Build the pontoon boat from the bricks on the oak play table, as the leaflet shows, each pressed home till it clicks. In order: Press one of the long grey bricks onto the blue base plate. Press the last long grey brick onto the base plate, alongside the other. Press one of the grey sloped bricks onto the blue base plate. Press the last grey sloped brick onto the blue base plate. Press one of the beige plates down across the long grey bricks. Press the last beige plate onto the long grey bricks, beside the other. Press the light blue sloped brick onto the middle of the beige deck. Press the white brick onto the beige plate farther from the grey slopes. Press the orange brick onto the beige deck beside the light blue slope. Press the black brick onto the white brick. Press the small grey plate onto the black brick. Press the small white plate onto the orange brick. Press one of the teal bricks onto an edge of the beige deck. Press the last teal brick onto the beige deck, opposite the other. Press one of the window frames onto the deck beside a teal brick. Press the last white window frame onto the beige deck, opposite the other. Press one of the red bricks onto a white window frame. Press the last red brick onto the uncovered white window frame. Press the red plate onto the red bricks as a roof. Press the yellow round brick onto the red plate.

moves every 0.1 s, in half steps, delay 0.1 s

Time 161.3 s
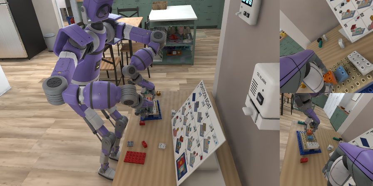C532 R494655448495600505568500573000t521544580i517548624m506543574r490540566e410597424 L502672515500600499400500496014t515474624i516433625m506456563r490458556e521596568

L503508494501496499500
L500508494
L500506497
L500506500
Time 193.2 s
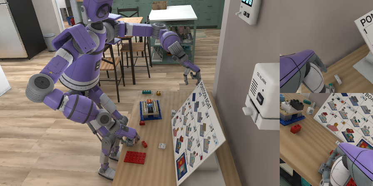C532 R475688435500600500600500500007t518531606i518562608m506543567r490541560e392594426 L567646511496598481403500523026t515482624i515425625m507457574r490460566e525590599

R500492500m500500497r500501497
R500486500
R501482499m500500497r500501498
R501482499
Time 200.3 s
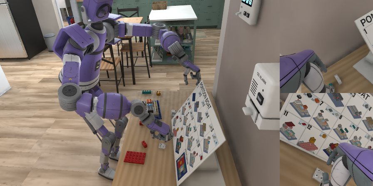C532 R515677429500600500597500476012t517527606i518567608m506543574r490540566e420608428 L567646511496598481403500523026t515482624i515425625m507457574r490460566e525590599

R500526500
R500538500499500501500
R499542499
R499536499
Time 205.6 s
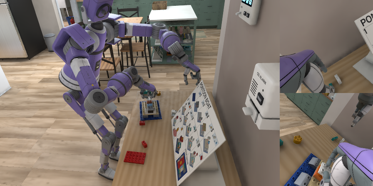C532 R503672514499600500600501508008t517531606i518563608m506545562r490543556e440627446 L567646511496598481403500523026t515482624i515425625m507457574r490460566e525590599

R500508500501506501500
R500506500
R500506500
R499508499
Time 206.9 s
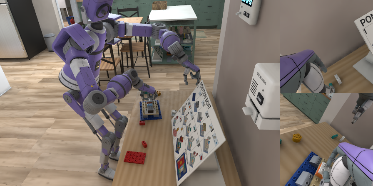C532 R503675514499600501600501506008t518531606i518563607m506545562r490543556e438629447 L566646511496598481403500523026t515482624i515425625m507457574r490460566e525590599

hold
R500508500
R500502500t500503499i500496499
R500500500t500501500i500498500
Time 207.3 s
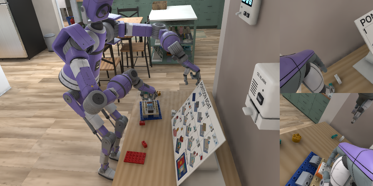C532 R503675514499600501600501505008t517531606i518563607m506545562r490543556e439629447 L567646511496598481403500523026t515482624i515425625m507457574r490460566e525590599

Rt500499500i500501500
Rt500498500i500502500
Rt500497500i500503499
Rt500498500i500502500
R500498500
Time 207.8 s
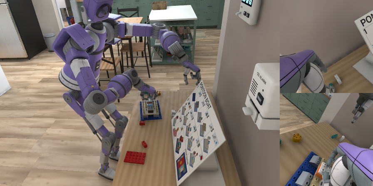C532 R503675514499600501600501505012t517528606i518565606m506545562r490543556e439629447 L567646511496598481403500523026t515482624i515425625m507457574r490460566e525590599

R500490500
R500478500m500499502r500499502
R500460500i500501501m500499506r500499505
R500448500r500497506e518478492
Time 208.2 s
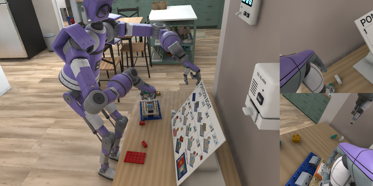C532 R502672514499600501600501505012t517528606i518565607m506545564r490542557e440628447 L567646511496598481403500523026t515482624i515425625m507457574r490460566e525590599

R500462500i499501500m500500506r500498506e515482492
Rm500500506r500499505
hold
Rm500500503r500500502
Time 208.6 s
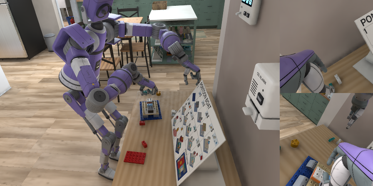C532 R502666514499600501600501505012t517528606i517566607m506544573r490540565e442626446 L567646511496598481403500523026t515482624i515425625m507457574r490460566e525590599

Rt500499500i500500501
Rt500497504i499504506
Rt500487514i497516515
Rt500474518i498529516
Rt499468512i500531508
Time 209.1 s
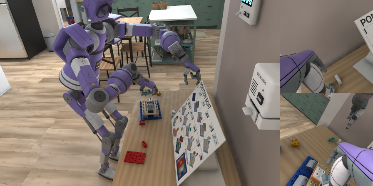C532 R502666514499600501600501505036t518513621i514586624m506544574r490540566e442626446 L567646511496598481403500523026t515482624i515425625m507457574r490460566e525590599

Rt499475502
Rt498487498i501508498
Ri500502499
Rt499498500
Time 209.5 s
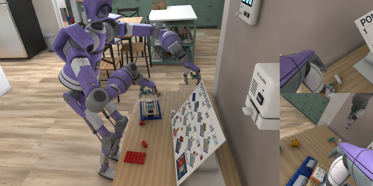C532 R502666514499600501600501505070t516489623i516605624m506544574r490540566e442626446 L567646511496598481403500523026t515482624i515425625m507457574r490460566e525590599

hold
hold
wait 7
R503494517t500509501i500489502
R507486537501502499500
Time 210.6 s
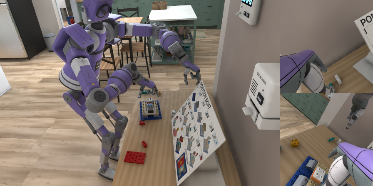C532 R502666514499600501600501505071t515489623i515605624m506544574r490540566e443626447 L567646511496598481403500523026t515482624i515425625m507457574r490460566e525590599

R508482562503504500500t500508501i500491501
R508484583503504500500t500502500i500498500
R502496598503504500500t500506501i500494501m500500499r500501499e556526581
R496510602t500502500i500499500m500500501r500500501e547528587
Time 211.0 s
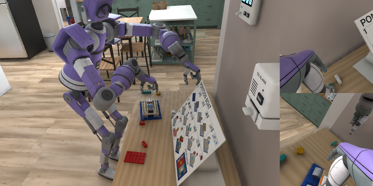C532 R504663528499600503600501502056t516498624i515594625m506544574r490540566e453631460 L567646511496598481403500523026t515482624i515425625m507457574r490460566e525590599

R487520602499504499500t500503500i500497500m500499500r500500501e535530592
R481526600499506499500t499500500i500502500m500500501e525532597
R479524587497506497500e516526586
R479524570496506499500t500499500e509520573
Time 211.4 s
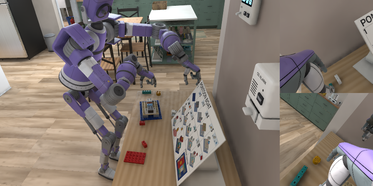C532 R502667550499600502600501499052t515501625i515592626m506544574r490540566e459637479 L567646511496598481403500523026t515482624i515425625m507457574r490460566e525590599

R485522543
R492524520
R499518504
R500506500
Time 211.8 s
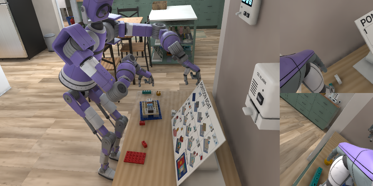C532 R499672558500600500600500497053t515500625i515593626m506544575r490540566e459639486 L567646511496598481403500523026t515482624i515425625m507457574r490460566e525590599

R499502499500502500500
R500500500
R500500500500500500500
R500502500
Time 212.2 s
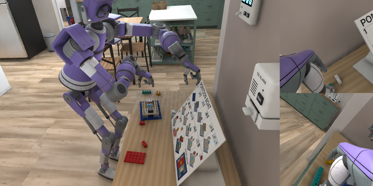C532 R499672558500600500600500496053t515500625i515593626m506544575r490540566e459639486 L567646511496598481403500523026t515482624i515425625m507457574r490460566e525590599

R499512499
R499526499
R499538499500502500500
R501540499
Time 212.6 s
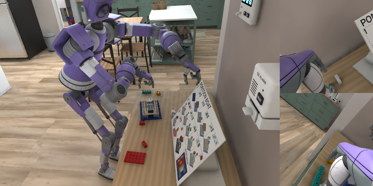C532 R499676557500600500600500496053t515500625i515593626m506544575r490540566e457641485 L567646511496598481403500523026t515482624i515425625m507457574r490460566e525590599

R500534500e494504497
R500526500
R500514500
hold
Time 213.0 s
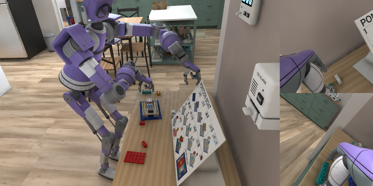C532 R499683557500600500600500495053t515500625i515593626m506544575r490540566e455642485 L567646511496598481403500523026t515482624i515425625m507457574r490460566e525590599

hold
Rt500501500i500499500
Rt500504500i500497500
hold
Rt500503500i500497500
Rt500503500i500497500
Rt500503500
Rt500503500i500497500
Rt500503500i500497500
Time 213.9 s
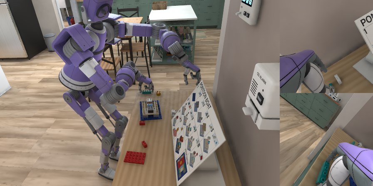C532 R499683557500600500600500495043t515507625i516586626m506544575r490540566e455642485 L567646511496598481403500523026t515482624i515425625m507457574r490460566e525590599

Rt500503500i500497500
Rt500503500i500497500
Rt500503500i500497500
Rt500502500i500498500
Rt500509500i500491500m500500497r500500498
Rt501516499i501485499r500500497
Rt501516498i501484498m500500497r500500497
Rt501517498i501483498m500500497r500500497
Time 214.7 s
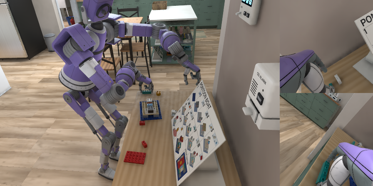C532 R499683557500600500600500495038t515510625i515583626m506544572r490540563e455642485 L567646511496598481403500523026t515482624i515425625m507457574r490460566e525590599

Rt501517498i501483498m500500497r500500497
Rm500500497r500500497
Rm500500497r500500497
R500498500
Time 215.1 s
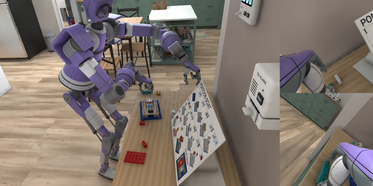C532 R499683557500600500600500495038t515510624i515583626m506544568r490540560e455642485 L567646511496598481403500523026t515482624i515425625m507457574r490460566e525590599

R500482500m500500497r500501497
R503462497500498500500
R508450483500486500500m500500497
R511448467501474501500m500501498r500501499
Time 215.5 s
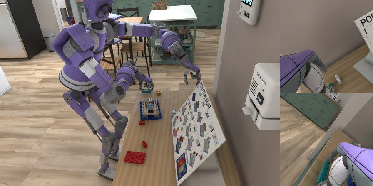C532 R499678557500600500600500497038t515510624i515583626m506544565r490541557e457640483 L567646511496598481403500523026t515482624i515425625m507457574r490460566e525590599

R515452454501468501500e516460427
R518460451500464500500e511454420
R518466451500462500500t500517498r500501499e504454422
R516466450501462501500e497452424
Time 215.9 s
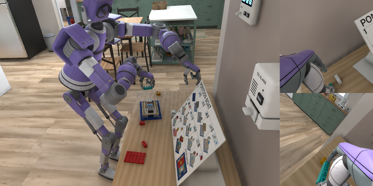C532 R503667546500600500597500525039t515510624i515583626m506545563r490542556e459631467 L567646511496598481403500523026t515482624i515425625m507457574r490460566e525590599

R515470451501462501500e493452428
R512472454501462501500e490450434
R507476457501462501500
R504478457501462501500
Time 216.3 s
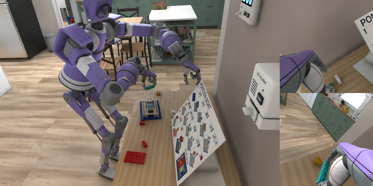C532 R505662538499600501588500548039t515510624i515583626m506545563r490543555e457621453 L567646511496598481403500523026t515482624i515425625m507457574r490460566e525590599

R498482460501464501500
R496484463501466501500
R492488468501466501500
R490490469501466501500
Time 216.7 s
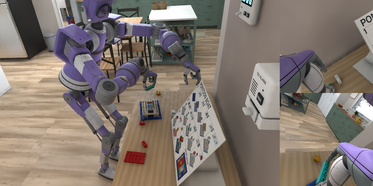C532 R504658530499600501573500569039t515510624i515583626m506545563r490543555e453612444 L567646511496598481403500523026t515482624i515425625m507457574r490460566e525590599

R488492472501468501500
R485494475500470500500
R485498478500470500500
R486500476500470500500
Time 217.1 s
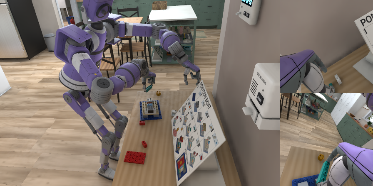C532 R501656524498600502554500584039t515510624i515583626m506545563r490543555e450607439 L567646511496598481403500523026t515482624i515425625m507457574r490460566e525590599

R486502476500472500500
R486504476499472501500
R485506478499472501500e494486489
R484510477500472500500e493488490
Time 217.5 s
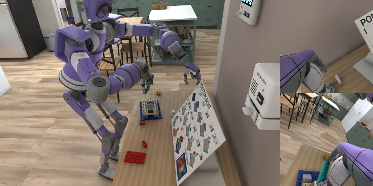C532 R498657518498600501533500594039t515510624i515583626m506545563r490543555e448604436 L567646511496598481403500523026t515482624i515425625m507457574r490460566e525590599

R484514477500470500500
R485518478500470500500
R486522476499470499500
R484528477499470499500
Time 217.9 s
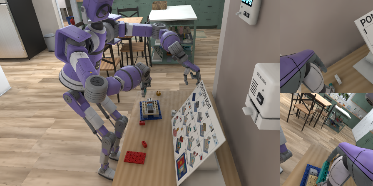C532 R495661514499600500512500599039t515510624i515583626m506545563r490543555e446604435 L567646511496598481403500523026t515482624i515425625m507457574r490460566e525590599

R486540479499474499500
R489548485500480500500
R494544492500488500500
R500534497
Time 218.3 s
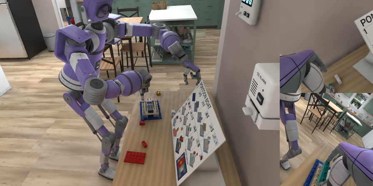C532 R492669510499600500497500600039t515510624i515583626m506545563r490543555e445608436 L567646511496598481403500523026t515482624i515425625m507457574r490460566e525590599

R500520500
hold
hold
R500500500
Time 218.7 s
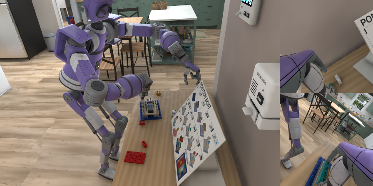C532 R492672510499600500497500600039t515510624i515583626m506545563r490543555e445609437 L567646511496598481403500523026t515482624i515425625m507457574r490460566e525590599

hold
R503504500500502500500
R504508498
R503508500
hold
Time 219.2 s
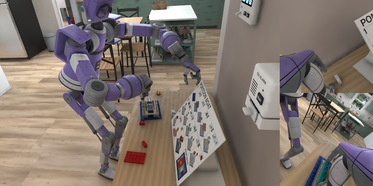C532 R493673510499600500497500600039t515510624i515583626m506545563r490543555e445610437 L567646511496598481403500523026t515482624i515425625m507457574r490460566e525590599

R500506500
R500508500
R500510500
R500512500
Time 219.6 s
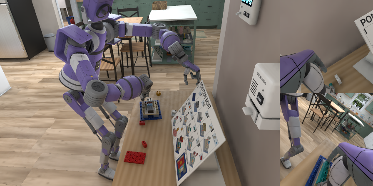C532 R493675510499600500497500600039t515510624i515583625m506545563r490543555e445610437 L567646511496598481403500523026t515482624i515425625m507457574r490460566e525590599

R497514500
R496518499t502518498
R496522499
R496522499
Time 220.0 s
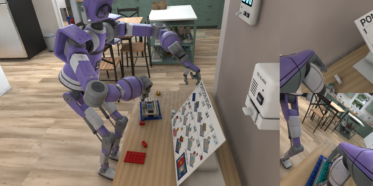C532 R493676510500600500498500600039t515509624i515582625m506545563r490543555e444611438 L567646511496598481403500523026t515482624i515425625m507457574r490460566e525590599

hold
hold
R499512499
R501508499501500501500
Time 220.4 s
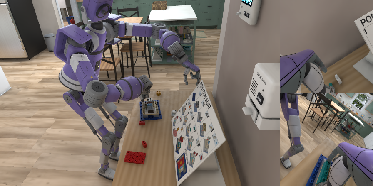C532 R493676510500600500497500600039t514509624i515582625m506545563r490543555e444611438 L567646511496598481403500523026t515482624i515425625m507457574r490460566e525590599

R501504499
R499502499t501514499i501488499
R499502499t500505500i500496500 L500500500
R500502500t500499500i499500500
Rt500498500i500501500
Rt500498500i500501500
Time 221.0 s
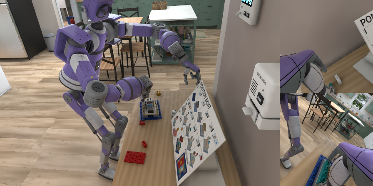C532 R493676510499600500498500600042t515507624i515584625m506545563r490543555e444611438 L566646511496598481403500523026t515482624i515425625m507457574r490460566e525590599

Rt500498500i500502500
Rt500495500i500506500m500499502r500499502
Rt500495500i500506500m500499505r500499505
Rm500498507r500498507
Rm500499507r500498506
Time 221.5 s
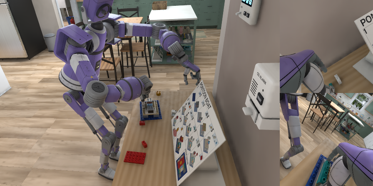C532 R493676510499600500498499600049t515503624i515590625m506544567r490542559e444611438 L567646511496598481403500523026t515482624i515425625m507457574r490460566e525590599

Rm500500505r500499505
Rm500501503
Rm500501502r500500502
hold
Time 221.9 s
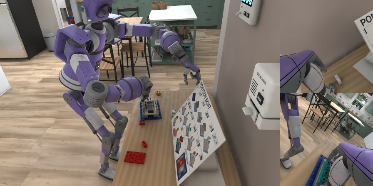C532 R493676510499600501498499600051t515502624i515591625m506544574r490540565e444611438 L567646511496598481403500523026t515482624i515425625m507457574r490460566e525590599

Rm500500501
R500498500 L501504501t500504500i500497500
R500482500e504486496 L506518503504502498500t500509500i500491500
R500466497500502500500e501476490 L512538508510506498500t500514500i500486500
R501450484500510500500 L519564512514510497500t500514500i500486500
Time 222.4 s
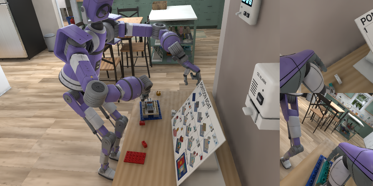C532 R493673510499600501498499600050t515502624i515591625m506544574r490540566e445609437 L567648511496599483403500524035t515488624i515418625m506457574r490460566e525592598

R500446470500520500500 L525582517518512495500
R501452457500528497500 L525588517520512494500e496528475
R501464449500532497500 L522576515517510494500e496524475
R502472442500534500500 L513556509510506495500e497520483
